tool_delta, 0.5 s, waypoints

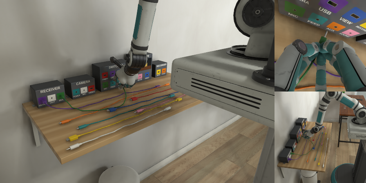R -73 367 1005, -30 68 68, 95 23 19, 4, tips 0 -10 146, 8 -3 145, 7 8 147, -4 9 146, -10 -4 146. Base. Camera 1336, 0 38 93, 100 -1 0

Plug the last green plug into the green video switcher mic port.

R488464490499476492503t500517489i478507483m484480481r513479482l523509482 B500500500
